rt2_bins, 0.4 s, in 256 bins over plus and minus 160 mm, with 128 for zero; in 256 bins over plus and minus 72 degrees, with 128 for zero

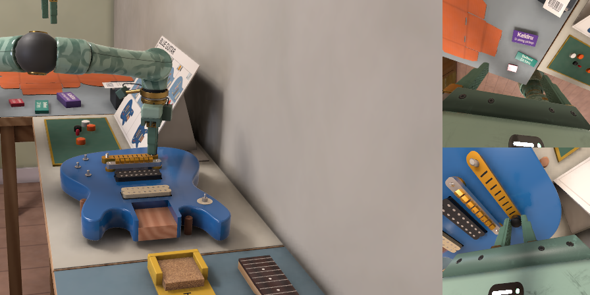R 557 -463 88, 0 0 -100, 50 87 0, 22. L 489 320 293, 0 0 -100, 0 -100 0, 110. Base. Camera -8 -1820 627, 46 82 -34, 88 -47 7

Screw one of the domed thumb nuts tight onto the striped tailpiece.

0 128 128 128 128 128 74 218 128 128 128 128 128 128 0 128 128 128
